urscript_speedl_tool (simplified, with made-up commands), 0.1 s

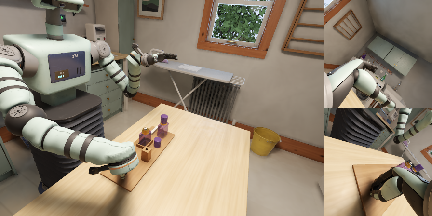R -93 495 412, 0 100 0, -6 0 100, 7, tips 12 28 105, 20 48 106, 6 48 105. L 32 143 755, 41 -7 -91, -89 19 -42, 81, tips 13 10 103, 18 -89 104, 3 -89 105. Camera 518, 4 46 89, 100 -10 0

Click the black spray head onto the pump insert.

right: speedl(in_tool([-0.023, 0.071, -0.102, 0.01, 0.00, 0.45]), a=5)
right: rq_move(255)
right: set_thumb([0.000, 0.000, 0.000])
right: set_index([0.000, 0.000, 0.000])
right: set_middle([0.000, 0.000, 0.000])
left: speedl(in_tool([0.000, 0.000, 0.000, 0.00, 0.00, 0.00]), a=5)
left: rq_move(0)
left: set_thumb([0.000, 0.000, 0.000])
left: set_index([0.000, 0.000, 0.000])
left: set_middle([0.000, 0.000, 0.000])
